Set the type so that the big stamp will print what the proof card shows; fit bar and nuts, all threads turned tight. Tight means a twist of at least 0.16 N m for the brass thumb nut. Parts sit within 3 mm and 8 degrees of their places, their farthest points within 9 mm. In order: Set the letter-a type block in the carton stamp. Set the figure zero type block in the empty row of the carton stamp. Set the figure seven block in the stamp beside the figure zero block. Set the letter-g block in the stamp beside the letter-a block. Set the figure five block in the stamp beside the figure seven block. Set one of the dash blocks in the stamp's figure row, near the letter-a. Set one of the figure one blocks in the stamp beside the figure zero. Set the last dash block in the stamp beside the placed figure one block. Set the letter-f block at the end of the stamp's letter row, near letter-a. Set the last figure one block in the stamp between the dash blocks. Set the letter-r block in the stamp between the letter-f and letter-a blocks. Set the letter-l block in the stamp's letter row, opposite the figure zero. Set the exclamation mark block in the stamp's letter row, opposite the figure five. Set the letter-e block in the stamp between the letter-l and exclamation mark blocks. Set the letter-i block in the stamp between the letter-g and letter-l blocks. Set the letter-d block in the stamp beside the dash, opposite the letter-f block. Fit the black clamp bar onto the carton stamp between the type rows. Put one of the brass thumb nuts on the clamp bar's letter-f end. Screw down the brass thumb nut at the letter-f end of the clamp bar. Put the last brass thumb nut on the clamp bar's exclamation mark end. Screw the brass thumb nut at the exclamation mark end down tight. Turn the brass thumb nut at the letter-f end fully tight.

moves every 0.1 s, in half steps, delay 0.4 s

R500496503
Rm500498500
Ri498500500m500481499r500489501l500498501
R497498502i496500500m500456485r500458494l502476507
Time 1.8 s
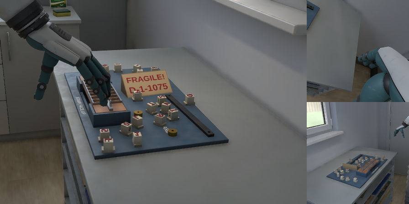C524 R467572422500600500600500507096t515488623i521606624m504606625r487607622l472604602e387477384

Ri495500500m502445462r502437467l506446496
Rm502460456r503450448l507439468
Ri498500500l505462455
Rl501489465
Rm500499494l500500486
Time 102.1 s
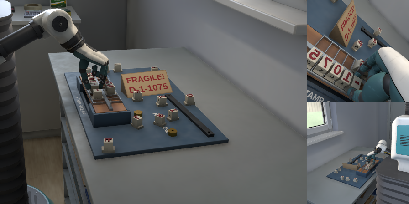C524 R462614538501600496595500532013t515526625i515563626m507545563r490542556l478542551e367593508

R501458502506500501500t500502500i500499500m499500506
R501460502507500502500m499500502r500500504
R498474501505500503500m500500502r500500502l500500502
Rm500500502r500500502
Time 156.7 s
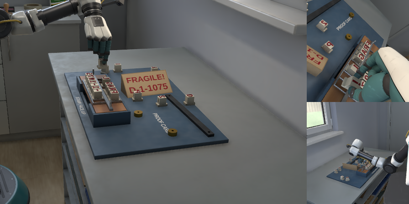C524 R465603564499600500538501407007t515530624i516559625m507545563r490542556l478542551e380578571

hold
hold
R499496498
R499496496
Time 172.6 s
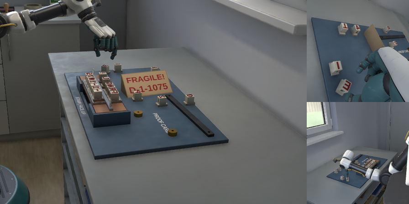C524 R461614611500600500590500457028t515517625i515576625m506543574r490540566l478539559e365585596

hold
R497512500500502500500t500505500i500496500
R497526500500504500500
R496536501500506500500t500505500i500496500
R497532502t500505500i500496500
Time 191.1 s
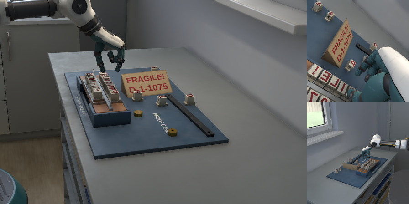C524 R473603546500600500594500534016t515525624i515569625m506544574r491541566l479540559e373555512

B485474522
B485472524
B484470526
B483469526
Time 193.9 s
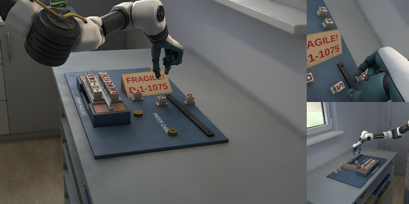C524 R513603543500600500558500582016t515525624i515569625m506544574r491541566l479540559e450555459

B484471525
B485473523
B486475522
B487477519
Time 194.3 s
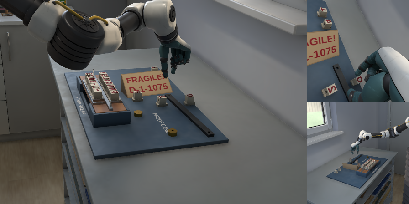C524 R519603545500600500551500586016t515525624i515569625m506544574r491541566l479540559e462555455

B488479518
B490481516
B491483515
B492485513
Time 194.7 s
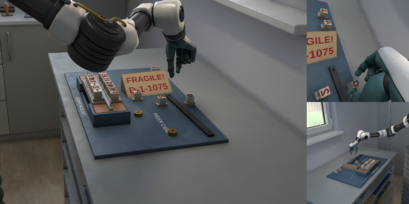C524 R523603546500600500544500590016t515525624i515569625m506544574r491541566l479540559e475555453

B493487511
B494490508
B495492507
B496494505
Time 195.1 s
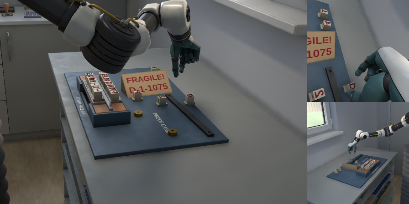C524 R526603548500600500540500591016t515525624i515569625m506544574r491541566l479540559e481555453

B498496503
hold
hold
hold
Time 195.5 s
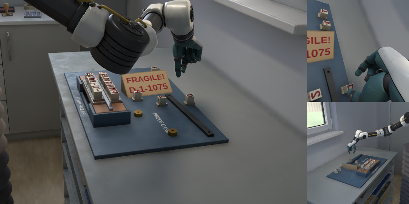C524 R527603548500600500538500592016t515525624i515569625m506544574r491541566l479540559e485555452

hold
hold
R502504499500512500500t500492500i500507500
R507512499500528500500
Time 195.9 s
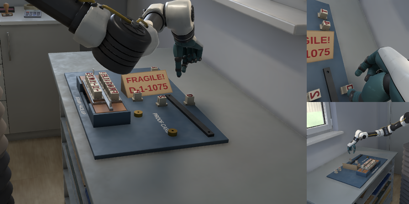C524 R528603549500600500538500593016t515525624i515569625m506544574r491541566l479540559e486555452

R511522501500544500500
R517526502500554500500
R517530502500562500500
R518532501499564498500
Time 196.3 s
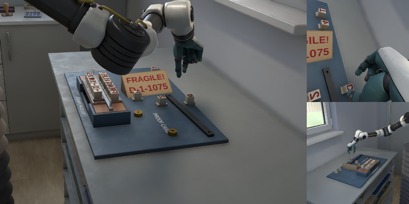C524 R528604549500600500542500591022t515521624i515573626m506544574r491541566l479540559e486556452

R518532501499562498500
R518530501499560498500
R514524502500550500500
R508516501500536500500
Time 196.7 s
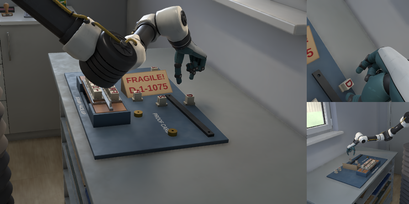C524 R532609549499600500573500569028t515517624i515576625m506544574r491541566l479540559e479566458

R504508499499520498500
hold
hold
hold
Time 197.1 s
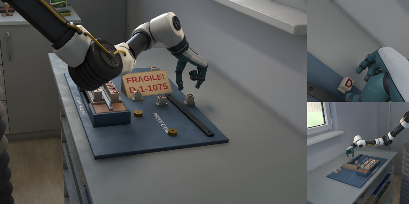C524 R535615549499600500593501537028t515517624i515576625m506544574r491541566l479540559e471574470

R497496500
R498504501t500505500i500495500
R498518501
R500530500t500505500i500495500
R499534498502500499500t500504500i500495500
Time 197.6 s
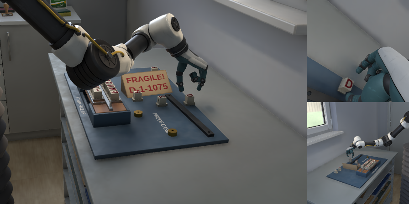C524 R536617549500600499595500532028t515517624i515576625m506544574r491541566l479540559e469575473

R499526498i500495500
R497514500t500503500i500494500
Rt500503500i500494500
Rt500503500i500494500
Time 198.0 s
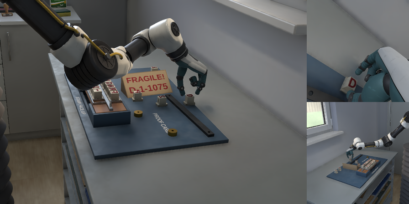C524 R536622549500600500595500532019t515523624i515571626m506544574r491541566l479540559e467576474

Rt499504500i500494500
Ri500494500
Rt500503499i500495498
Rt501509498i501491497m500500497r499500498l500500498
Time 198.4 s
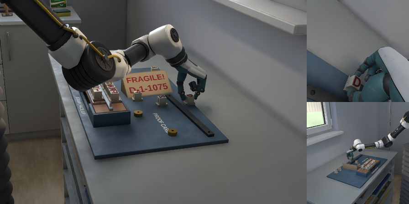C524 R536624549500600500595500532013t515526624i515564626m506544574r491541566l479540559e466576474

Rt502515496i502487495r499500497
Rm500500497l500500497
Rt502516496i502486495m500500497r500500497
Rt502515496m500500497r500500497l501501498
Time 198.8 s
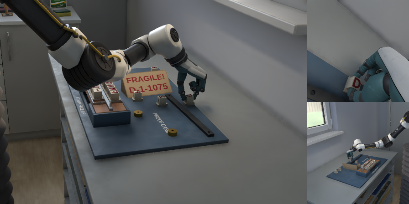C524 R536624549500600500595500532011t515526624i515561625m506544574r490541565l479540559e466576474

Rm500500497l501501498
R499492498m500500497r500501497l501501498
R499476498
R499454498m500500497r500501497l500500498
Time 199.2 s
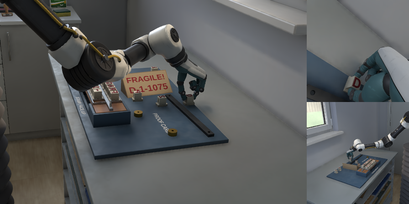C524 R536624549500600500595500532010t515527624i515561625m506544570r490540561l479540556e466576474

R496426498501498502500
R493406498501494502500m500500497r500501498l500500498
R483406498500478500500
R469424499500462500500
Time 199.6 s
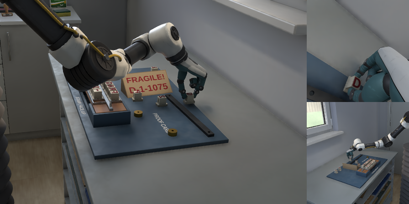C524 R536620549500600500595500532010t515528624i515561625m506544567r490541559l479541553e468576473

R453452499500444500500m500501499r500501499l500501499
R443470499500434500500
R439486497500428500500
R440494499500428500500
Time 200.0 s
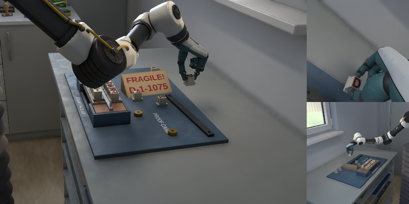C524 R533604549500600501590500544010t515528624i515561625m506544564r490542557l478541551e475570466

R440498499500426500500
R442498500501428502500
R442496500501426502500
R442496500501428502500
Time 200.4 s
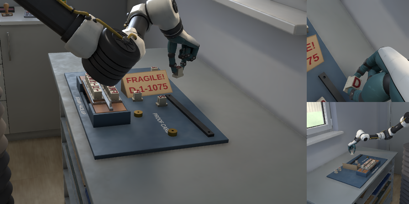C524 R524601549501600500565499576011t515528624i515561625m506545563r490543556l478542551e481564456

R440496501501426502500
R442498500500428500500
R443496502500428500500
R443496502501428502500
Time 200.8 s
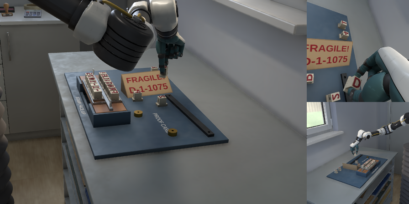C524 R513601549500600500521500598011t515528624i515561625m506545563r490543556l478542551e487552447

R442496500501426502500
R440498499500426500500
R441498493500426500500
R442496487500428500500
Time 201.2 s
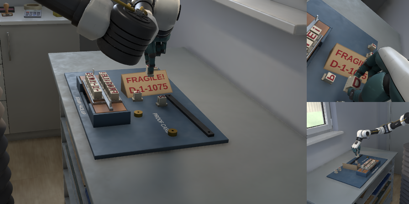C524 R500601549500600500466500594011t515528624i515561625m506545563r490543556l478542551e488551450

R445496475500428500500
R443496463500428500500
R445498449500428500500
R448498437500428500500
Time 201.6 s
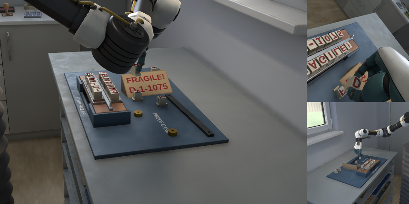C524 R490601549500600500429500571011t515528624i515561625m506545563r490543556l478542551e485557457

R448498421500428500500
R449500413499430498500
R455504413499436498500
R461514424497444500500
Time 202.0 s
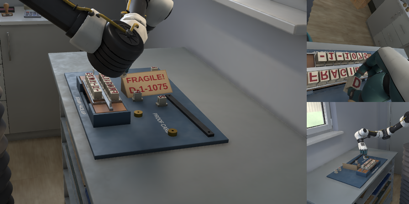C524 R479601541500600501404500529011t515528624i515561625m506545563r490543556l478542551e482561462

R473526450498462501500
R483538475498482501500
R494540492499494498500
R498536497
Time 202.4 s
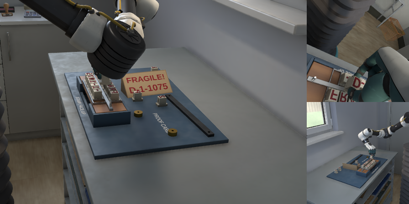C524 R469602524500600501402500478011t515528624i515561625m506545563r490543556l478542551e484560454

R498520501
hold
hold
hold
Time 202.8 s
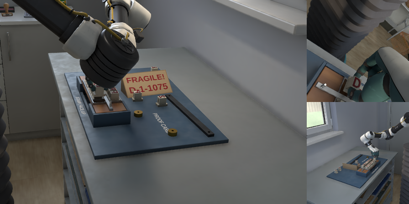C524 R467609520500600501405500470011t515528624i515561625m506545563r490543556l478542551e480564453

hold
hold
hold
hold
R498498501
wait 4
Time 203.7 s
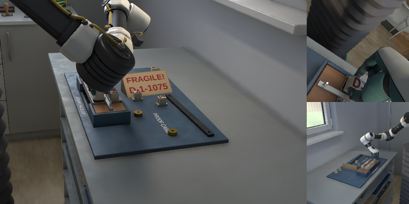C524 R467611521500600500405500470011t515528624i515561625m506545563r490543556l478542551e478567454

R497500502
R497502502
R496506501
R497510500
R497512500
R497508500
R497504500
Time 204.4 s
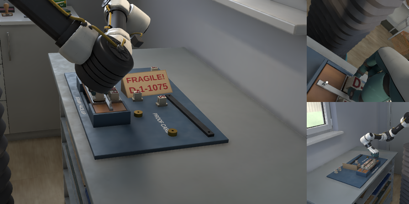C524 R467612521500600500405500470011t515528624i515561625m506545563r490543556l478542551e477568454

hold
hold
Rt502514496i502487496
R501498502t501507498i501494498
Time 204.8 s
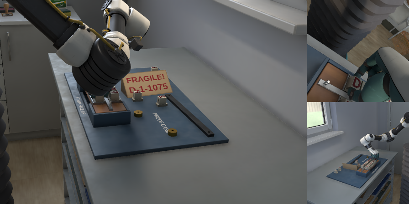C524 R467614521500600500405500470011t515528624i515561625m506545563r490543556l478542551e476569454

Rt500499500i500501500
Rt500497500i500502500
Rt500495500i500503500
R501496502
R501492502t500499500
R501484502t500501500
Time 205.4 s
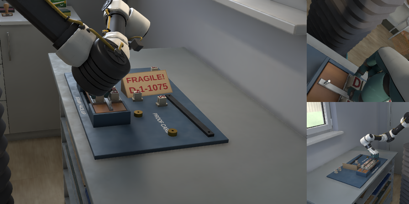C524 R467614521500600500405500470012t515527624i515562626m506545563r490543556l478542551e476569454

R498474501
R497458500
R497450500
R497454500i500503500m500499503r500499502l500499502
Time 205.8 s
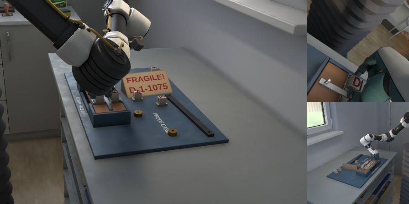C524 R467614521500600500405500470016t515524624i515565626m506545563r490543556l478542551e476569455

R497464500r500499504l500499503
R497480500498500501500m500499507r500497505l501498506
Rm500500505r500499506l500499504
Rm500501504l500500503
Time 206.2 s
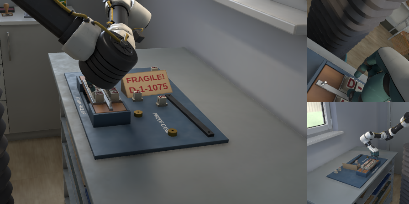C524 R467607521500600500405501470015t515525624i515565626m506545563r490543556l478542551e480564454

Rm500500502r500501503l500500502
R498496501m500500502r500500502
Rm500500502r500500502 B501503496
Rm500500502l500500501 B505510484
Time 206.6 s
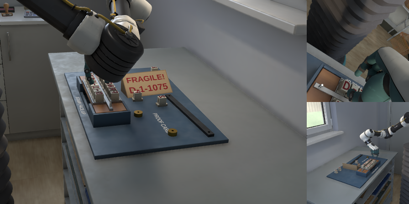C524 R467603521500600500405500470016t515525624i515568626m506544569r490540562l478540556e483561454

B511521467
Rm500500501 B517531451
Rm500499501l501499501 B521538439
B524542433
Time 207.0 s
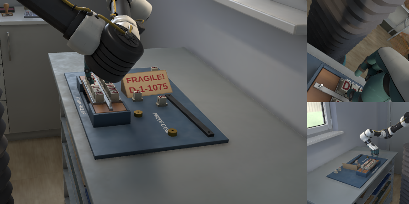C524 R467603521500600500405500470016t515525624i515568626m506544572r490541565l478540558e482561454

B524542432
B521538439
B518531449
B513522463
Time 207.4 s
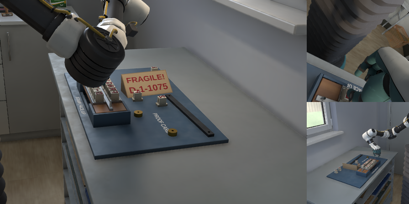C524 R463602515500600500401500485016t515525624i515568626m506544574r490541566l479539559e465561447

B507512480
hold
hold
hold
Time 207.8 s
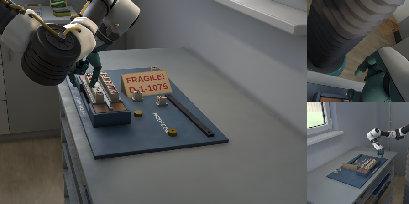C524 R457602512500600500400500501016t515525624i515568626m506543574r490541566l479539560e452561443

hold
hold
hold
hold
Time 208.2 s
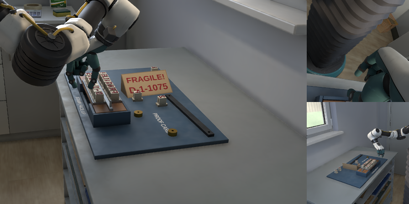C524 R457603510500600500400500504016t515525624i515568626m506543574r490541566l479539560e449561442

hold
hold
hold
hold
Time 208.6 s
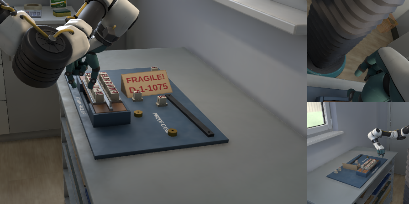C524 R457603510500600500400500504016t515525624i515568626m506543574r490541566l479539560e448561442

Rt499499501i499502500
Rt499490502i499512501
Rt499477502i499525501
Rt500469499i500531499
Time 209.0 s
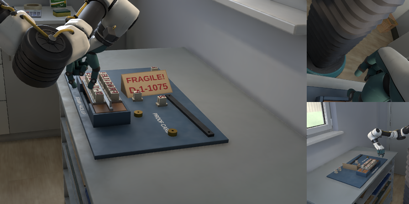C524 R457603510500600500400500504016t515525624i515568626m506543574r490541566l479539560e448561442

Rt501473497i501524497
Ri501513497
hold
hold
R501498502t500501500i500499500
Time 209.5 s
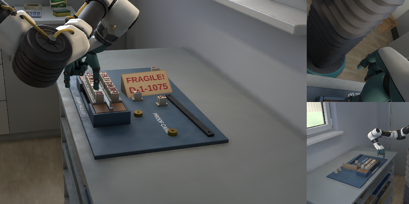C524 R457603510500600500400500504050t514504626i514593627m506543574r490541566l479539560e448561442

R514498504500508500500t500511501i500489501
R531498511500518500500t500515501i500488501
R556498517500530500500t500514498i500485495
R579500522499542498500t500511492i500486487
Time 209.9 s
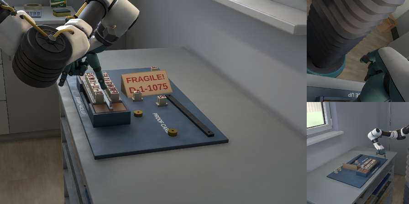C524 R457603510500600500400500504071t515488623i515606624m506543574r490541566l479539560e448561442

R598502527500552497500t500512484i501486484
R605502530502556499500t500510485i501489488
R605500530502562499500t500511490i501490495
R598500527500566500500t500503498i500501500
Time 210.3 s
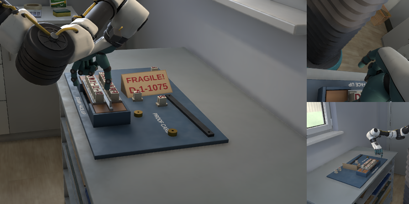C524 R465603512499600500402499519046t516505623i515588622m506543574r490541566l479539560e450560444

R585500524499568498500t500504498i500498499m500500499r500500499l500500499
R576500522500570497500t501504499i501497499m500500501r500499500l500501500
R565500518500570497500m500500501l500500501
R558498515500570497500i500497500r500500501l500500501
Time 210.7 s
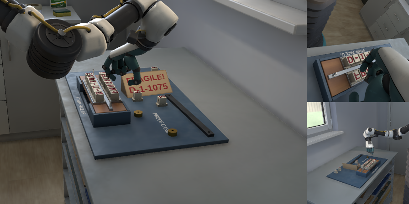C524 R488604518499600500420499560024t516519607i516573608m506543574r490541566l479539560e453559452

R550498514500570497500t500502500
R546498513502570499500t500502500
R543498512502570499500i500497500m500500499r500500499l500500499
R540498512502568499500t500499500i500500501r499500500
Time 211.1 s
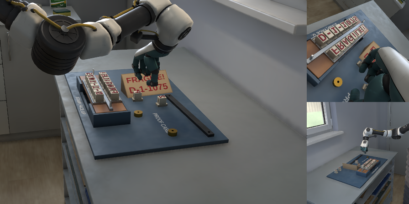C524 R501604521499600500451500587020t517522606i517570607m506543575r490540566l479539560e454558452

R541498513499570498500t501500500i500501500
R541500513500570500500t501500500i500501500
R540498515502568499500t500501500m500500501
R541498513500568497500
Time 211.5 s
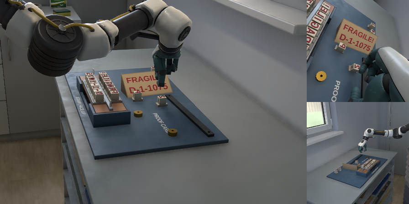C524 R511605523500600500496500600016t517524606i517568607m506543574r490540566l479539560e453557448

R542498515499570498500
R541500513499570498500
R541502513499570498500
R540508512499568498500
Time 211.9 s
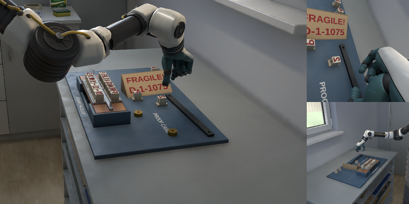C524 R521605526500600500547500588017t517525606i517569608m506543574r490540566l478539559e450563451

R534524511500558500500
R525540509499544498500
R512560506499524498500
R501570502
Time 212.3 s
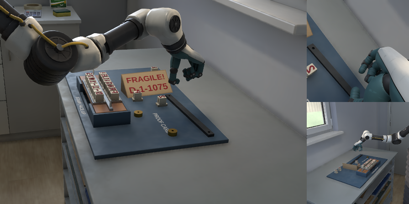C524 R529606528500600500579500561017t517525606i517569608m506543575r490540566l478539559e448568460

R496564498
R496546498
R497522500
R497506500
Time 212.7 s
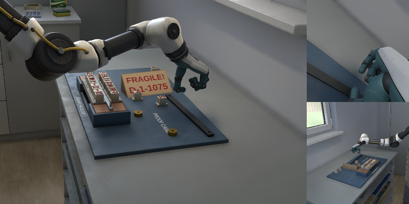C524 R534615529500600500592500539017t517525606i517569608m506543575r490540566l478539559e445572473

hold
hold
hold
hold
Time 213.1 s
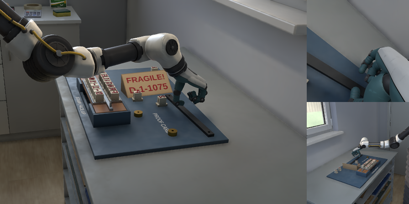C524 R534624529500600500592500539017t517525606i517569608m506543575r490540566l478539559e443574476

R496494498
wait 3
R497512500
R497526500
R497536500
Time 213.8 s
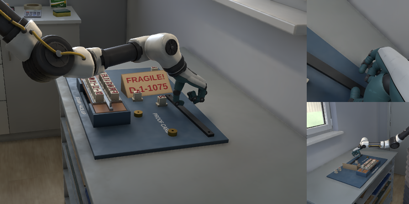C524 R533624529500600500592500539017t517525606i517569608m506543575r490540566l478539559e442574476

R497532500
R499524498
R499512498
R497502500
hold
